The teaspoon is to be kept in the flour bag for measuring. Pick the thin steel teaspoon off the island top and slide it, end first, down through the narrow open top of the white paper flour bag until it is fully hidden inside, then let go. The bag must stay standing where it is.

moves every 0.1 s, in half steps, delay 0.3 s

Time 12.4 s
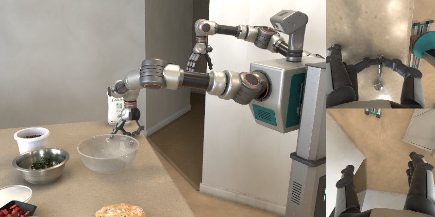C518 R553599749500600500416500445126t500425645i523574647m500574647r477574647e637554735 L462661649499600503600500505003t500513629i523409638m500492630r477409638e492572576

L501452490519500500500i500496498r500497498
L501452487522500501500t500499500i500497498r500497498
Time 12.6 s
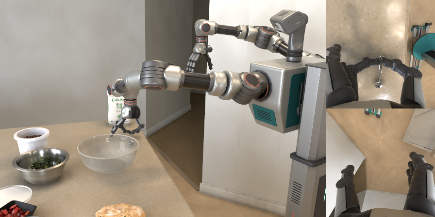C518 R553599749500600500416500445126t500425645i523574647m500574647r477574647e637554735 L462657648499600508600501505003t500513629i523407637m500492630r477407637e493573571

L500452486524500501500r500498498
L502456485526500500500i500498498r500499499
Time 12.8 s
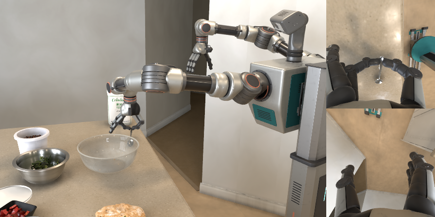C518 R553599749500600500416500445126t500425645i523574647m500574647r477574647e637554735 L462653648499599513600500505004t500513628i523406635m500492630r477406636e494574568

L501460483526500500500
L500464481524500501500i500494495r500498499
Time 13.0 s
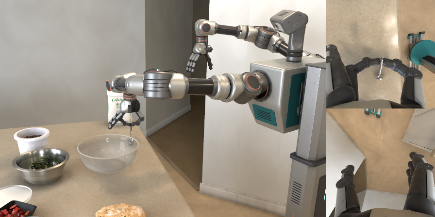C518 R553599749500600500416500445126t500425645i523574647m500574647r477574647e637554735 L462646646499597524600500505004t500513628i523405635m500492631r477404634e497581556

L500472481523500502500
L502478485522500501500
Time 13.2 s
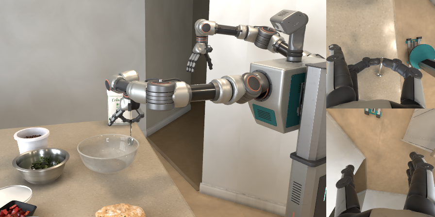C518 R553599749500600500416500445126t500425645i523574647m500574647r477574647e637554735 L463642644498594534600500505004t500513629i523405636m500492631r477403634e500590550

L501484487519500500500r500499499
L500492493
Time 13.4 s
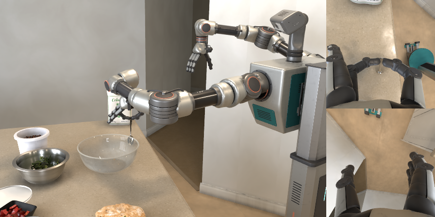C518 R553599749500600500416500445126t500425645i523574647m500574647r477574647e637554735 L463638642497590543600500505004t500513629i523404635m500492631r477401633e503599546

L501498497
L500500500r500498498
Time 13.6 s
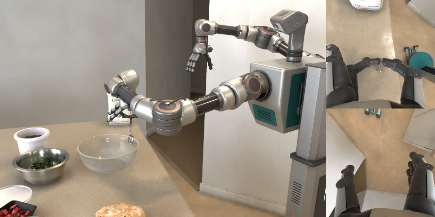C518 R553599749500600500416500445126t500425645i523574647m500574647r477574647e637554735 L463636641497587549600500505004t500513629i523403634m500492631r477401633e506606543

hold
L500498500m500502499
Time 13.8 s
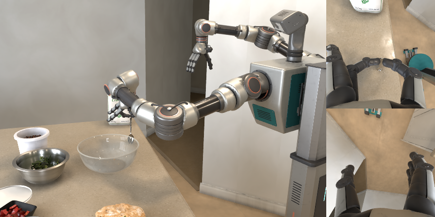C518 R553599749500600500416500445126t500425645i523574647m500574647r477574647e637554735 L463636641497586550600500505004t500513629i523403634m500492631r477402634e506606543

L500490500t500498499i500498499m500503498r500499499
L500476500i500500499m500504498r500500499
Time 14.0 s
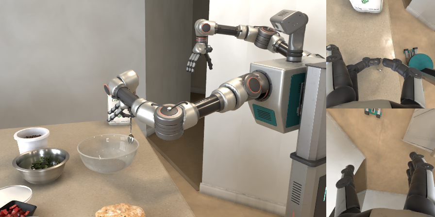C518 R553599749500600500416500445126t500425645i523574647m500574647r477574647e637554735 L463636641497587550600500505004t500513629i523403634m500492631r477403634e506606543

L499460503500498500500t500497499i500501501r500501500
L498444508500496500500i500504503
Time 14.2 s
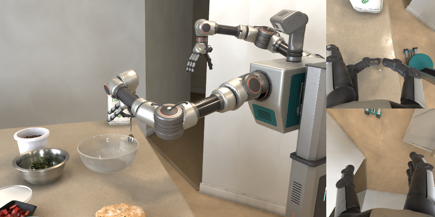C518 R553599749500600500416500445126t500425645i523574647m500574647r477574647e637554735 L463635641497587550600500505004t500513629i523403634m500492631r477404634e506606543

L495428515498492501500i500506505r500498499
L492416524497488502500i500503502r500497498
